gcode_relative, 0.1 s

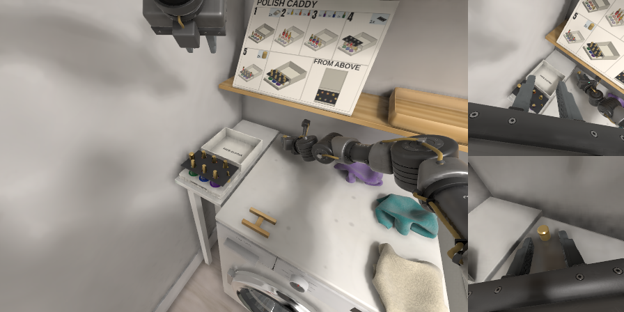R 839 -288 26, 88 5 -46, 5 -100 0, 42. L 565 37 469, 78 -8 -63, -11 -99 -1, 35. Base. Head -3 41. Camera 134 -5 558, 75 -4 -66, -5 -100 0

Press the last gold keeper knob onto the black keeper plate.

T1 G91 G1 X2.5 Y0.3 Z-0.6
